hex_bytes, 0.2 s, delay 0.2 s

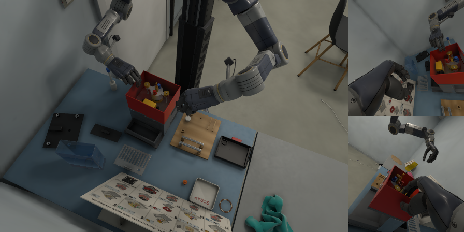R -144 835 622, 37 90 -22, 76 -43 -49, 17, tips 15 31 124, 24 63 125, 6 63 125, -10 41 60, -21 39 55. L 71 687 408, -26 97 -1, 96 26 4, 19, tips 15 -30 124, 23 -64 125, 6 -64 126, -10 -40 66, -21 -39 59. Base. Camera 1068, 3 88 48, 100 -4 0

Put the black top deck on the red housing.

80A8177E0800800800D2E8008008008008008008008008008008008007FE7FC80D800800800800800800CB8800800800800800800800800800800800800800800800800800800
